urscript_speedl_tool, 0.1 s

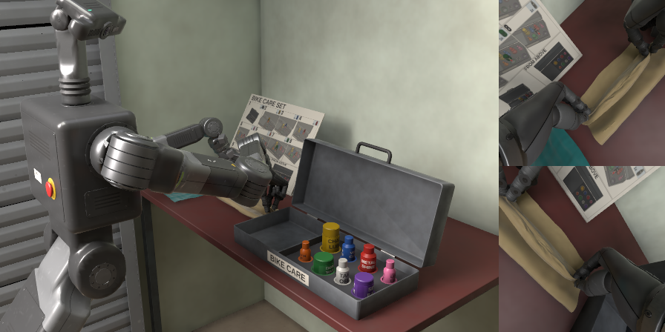R 47 705 1557, -4 97 -24, 67 21 71, 0, tips 15 38 125, 24 50 126, 7 52 126, -10 43 56, -22 42 51. L -67 705 1732, -15 96 -23, -94 -21 -27, 0, tips 14 -40 125, 24 -47 125, 6 -49 125, -10 -43 56, -22 -42 51. Base. Camera 736, -1 34 94, 100 2 0

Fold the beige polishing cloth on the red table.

speedl(in_tool([0.016, -0.046, 0.005, 0.31, 0.03, -0.04]), a=5) # right
rq_move(254) # right
set_thumb([0.000, 0.000, 0.000]) # right
set_index([0.000, 0.000, 0.000]) # right
set_middle([0.000, 0.000, 0.000]) # right
set_ring([0.000, 0.000, 0.000]) # right
set_little([0.000, 0.000, 0.000]) # right
speedl(in_tool([0.011, 0.043, 0.003, -0.38, 0.08, -0.05]), a=5) # left
rq_move(255) # left
set_thumb([0.000, 0.000, 0.000]) # left
set_index([0.000, 0.000, 0.000]) # left
set_middle([0.000, 0.000, 0.000]) # left
set_ring([0.000, 0.000, 0.000]) # left
set_little([0.000, 0.000, 0.000]) # left
set_base([0.000, 0.000, 0.00])
